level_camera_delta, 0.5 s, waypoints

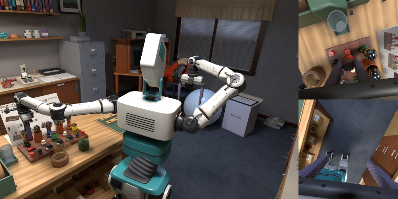R 288 478 1210, 0 100 0, 90 0 -43, 128. L -748 741 1115, 1 100 0, -67 0 74, 36. Base. Camera 884, 2 37 93, 100 -5 0

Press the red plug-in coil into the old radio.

R500500500 L500542500500500500464 B500500500
